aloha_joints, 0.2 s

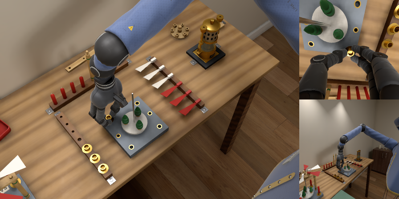R joints 119 9 -114 102 -62 24 98, 702 114 914, -1 5 -100, 9 100 5, 8, tips 0 -15 177, 15 16 178, -15 15 178. Torso joints 553. Base. Camera 192 506 1972, 35 -42 -84, -76 -64 0
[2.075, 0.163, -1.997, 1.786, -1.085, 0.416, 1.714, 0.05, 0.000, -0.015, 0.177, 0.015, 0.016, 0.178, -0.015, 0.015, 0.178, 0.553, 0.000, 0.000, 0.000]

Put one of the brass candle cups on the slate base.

[2.065, 0.171, -1.996, 1.780, -1.080, 0.428, 1.705, 0.00, 0.000, -0.012, 0.176, 0.015, 0.013, 0.177, -0.015, 0.011, 0.176, 0.553, 0.000, 0.000, 0.001]
